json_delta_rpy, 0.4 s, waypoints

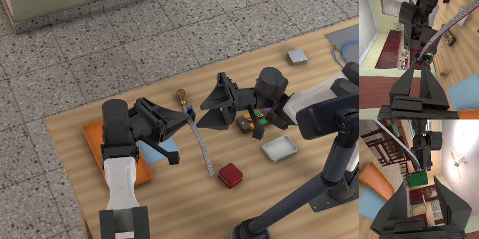R 262 34 228, 14 98 10, 3 -11 99, 62. L 260 83 240, 35 -93 -14, -4 13 -99, 16. Camera -565 448 1371, 57 -24 -78, -36 -93 3

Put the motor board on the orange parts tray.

{"right": {"position": {"x": -2.1, "y": -19.5, "z": -4.0}, "rotation": {"roll": -0.1, "pitch": 0.1, "yaw": 0.3}}, "left": {"position": {"x": 22.9, "y": 22.7, "z": -16.3}, "rotation": {"roll": 10.2, "pitch": -0.2, "yaw": 0.9}, "grip": 0.16}}
